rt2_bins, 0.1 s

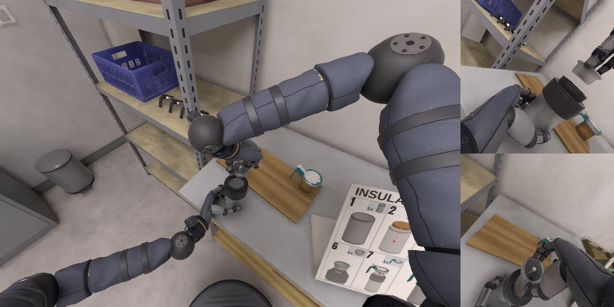R 451 -53 199, 1 0 -100, 54 -84 1, 51, tips 15 12 124, 24 79 125, 6 78 125, -10 41 59, -22 40 54. L 428 -33 50, 26 -95 -19, -97 -26 -1, 63, tips 15 -9 124, 21 -87 125, 4 -88 125, -12 -86 121, -27 -82 109. Camera 129 -4 616, 67 -3 -74, -5 -100 0

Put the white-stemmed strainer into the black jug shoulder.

0 126 130 125 128 128 128 157 128 128 128 128 128 128 128 128 128 128 128 128 128 128 128 128 128 128 128 128 128 127 128 128 128 128 128 128 128 128 128 128 128 128 128 128 128
